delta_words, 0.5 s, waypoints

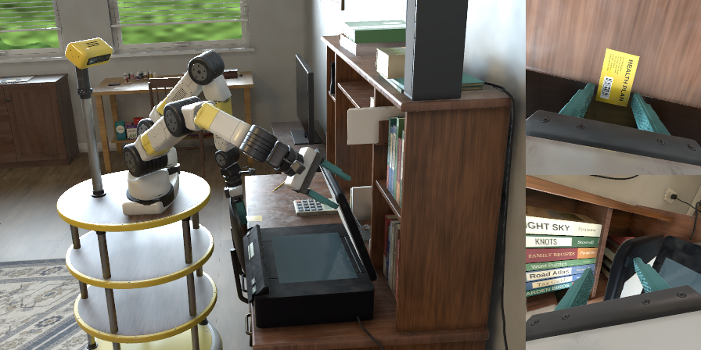R 178 575 1426, 79 59 18, -46 76 -46, 70. L -115 947 2109, 19 98 1, 5 0 -100, 66. Camera 1717, -1 34 94, 100 4 0

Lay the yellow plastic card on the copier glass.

R right 1 away 1 tipaway 0 close 1 L down 1 near 1 close 17
